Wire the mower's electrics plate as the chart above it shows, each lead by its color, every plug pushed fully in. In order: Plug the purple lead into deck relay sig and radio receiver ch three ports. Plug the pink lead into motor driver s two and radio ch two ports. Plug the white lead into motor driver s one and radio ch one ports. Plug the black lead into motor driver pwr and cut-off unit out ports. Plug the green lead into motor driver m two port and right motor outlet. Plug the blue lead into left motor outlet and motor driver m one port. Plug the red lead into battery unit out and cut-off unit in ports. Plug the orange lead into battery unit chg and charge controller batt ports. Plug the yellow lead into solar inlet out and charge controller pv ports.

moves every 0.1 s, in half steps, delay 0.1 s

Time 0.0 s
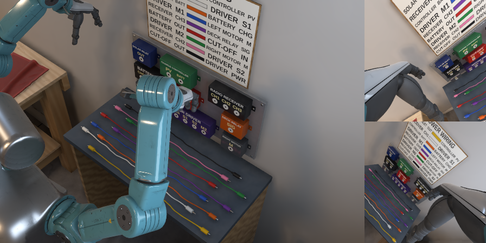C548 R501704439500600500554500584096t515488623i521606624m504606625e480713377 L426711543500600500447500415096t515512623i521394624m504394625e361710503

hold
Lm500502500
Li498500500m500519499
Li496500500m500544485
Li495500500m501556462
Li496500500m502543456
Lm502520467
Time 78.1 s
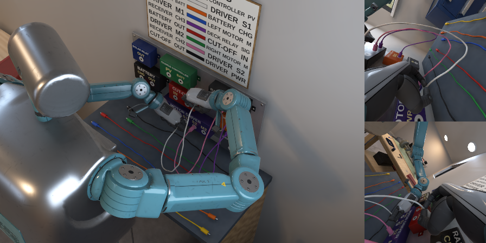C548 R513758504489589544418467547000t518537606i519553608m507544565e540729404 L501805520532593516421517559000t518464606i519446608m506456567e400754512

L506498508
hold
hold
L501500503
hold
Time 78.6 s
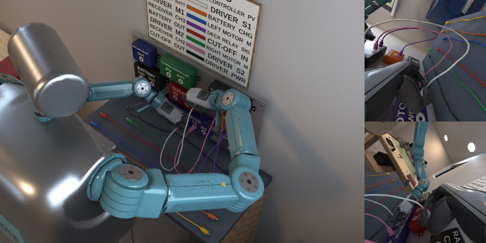C548 R513758504489589544418467547000t518537606i519553608m507544565e540729404 L502805521532593516421517559000t518464606i519446608m506456568e401753512

Lt500497499i500503499
Lm500500499
L501500503i501504498
L503500505501498498500t500496498m500500498
L506502508503498497500
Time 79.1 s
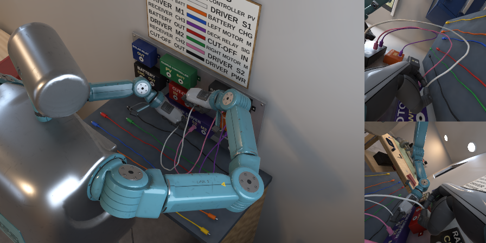C548 R513758504489589544418467547000t518537606i519553608m507544565e540729404 L502805522532593516421517559000t518464606i519447608m506456567e401753512

L508502509505498497500m500499498
L509502511505498497500
L510500516503498497500
L511500520503498497500
L510498522
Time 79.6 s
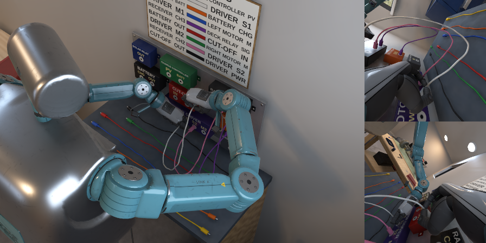C548 R513758504489589544418467547000t518537606i519553608m507544565e540729404 L503806523534592519421518558000t518464606i519447608m506455565e402753512

L507498523
L509498524
L509498519
L507498513
L504498508
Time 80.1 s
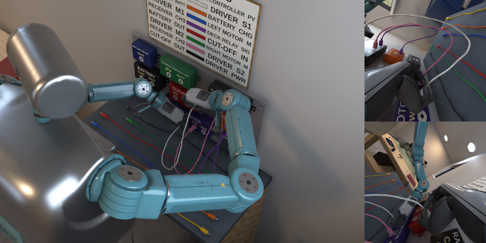C548 R513758503489589544418467547000t518537606i519553608m507544565e540729404 L504806523535592519421518559000t519464605i520447607m506455565e403753511

L504498508
L505498506
hold
hold
R502500494497500495500 Lt500497499i500502499
R503502484495500490500 Lt499501500i499497500m500501504
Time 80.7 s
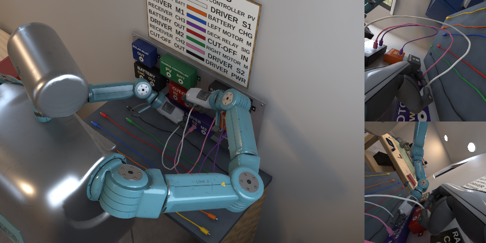C548 R513758504489589544418467547000t518537606i519553608m507544565e540729404 L504806523535592520421518558000t518464606i519447607m506455565e402753511

R502502473489504482500 L503496505t499505502i498491500m500502508
R502504465484510476500 L501492504t499507501i498489500m500501505
R504500466480516471500 L496482499t499507501i498489501
R507498471478520470500e514452496 L490472491m500500502
R509496484482520476500 L479458485t500501500i500498500m500500502
